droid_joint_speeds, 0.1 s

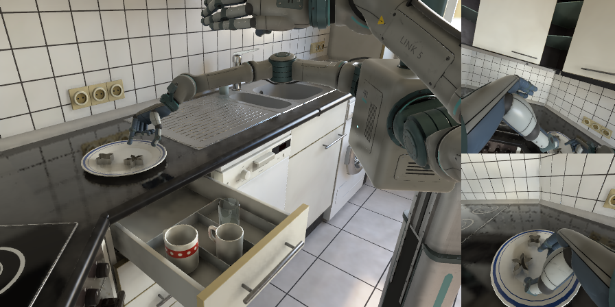R joints 92 39 80 67 100 37 -154, 736 -109 213, 3 63 -77, 100 -5 0, 36, tips 15 10 122, 15 86 123, 6 36 86, -8 32 78, -18 32 70. L joints 160 83 73 142 50 74 -85, 430 141 570, 64 -64 -42, -77 -52 -37, 93, tips 15 10 122, 21 -103 119, 4 -105 123, -13 -106 119, -28 -102 98. Torso joints 783. Camera 381 744 599, 9 -90 -43, -100 -10 0

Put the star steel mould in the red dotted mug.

[-0.14, -0.21, 0.00, -0.18, -0.01, -0.14, 0.06, 0.61, 0.000, 0.000, 0.000, 0.000, 0.000, 0.000, 0.000, 0.000, 0.000, 0.000, 0.000, 0.000, 0.000, 0.000, 0.000, 0.01, -0.01, 0.00, 0.00, 0.00, 0.01, 0.01, 0.00, 0.000, 0.000, 0.000, 0.000, 0.000, 0.000, 0.000, 0.000, 0.000, 0.000, 0.000, 0.000, 0.000, 0.000, 0.000, 0.000]
